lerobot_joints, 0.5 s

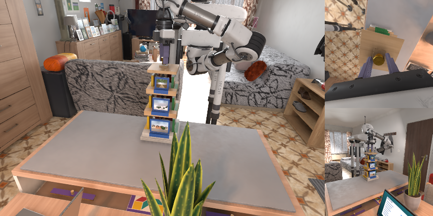R joints -37 111 50 118 50 111 148, 509 -151 374, -1 1 -100, 90 44 0, 37. Torso joints 676. Base. Camera 1321 -32 568, -88 -13 -46, -16 99 3
{"j1.pos": -37.5, "j2.pos": 111.4, "j3.pos": 50.2, "j4.pos": 117.8, "j5.pos": 49.6, "j6.pos": 111.2, "j7.pos": 147.9, "grip.pos": 34, "t1.pos": 675.6, "forward.pos": 0.0, "left.pos": 0.0, "turn_left.pos": 0.0}

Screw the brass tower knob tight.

{"j1.pos": -44.7, "j2.pos": 119.4, "j3.pos": 53.1, "j4.pos": 117.9, "j5.pos": 45.6, "j6.pos": 103.6, "j7.pos": 85.9, "grip.pos": 34, "t1.pos": 675.5, "forward.pos": 0.0, "left.pos": 0.0, "turn_left.pos": 0.0}
